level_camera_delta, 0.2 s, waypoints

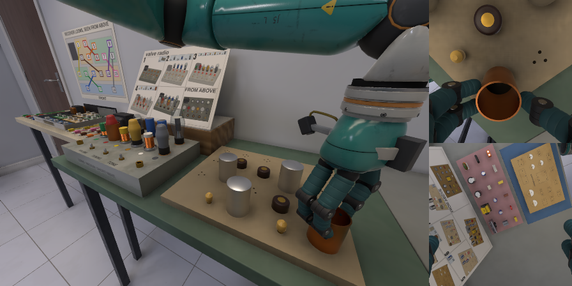R 383 -98 -241, 0 100 1, -66 -1 75, 126, tips 0 -75 146, 12 74 147, -12 74 147. L 171 185 169, 1 100 1, 94 -1 35, 37, tips 0 27 144, 12 -28 146, -12 -27 146. Base. Head 49 23. Camera 236, 0 39 92, 100 0 0

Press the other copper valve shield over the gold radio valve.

R499500500 L500500500500500500483t500472489i500522494m500521494 B500500500 E499500
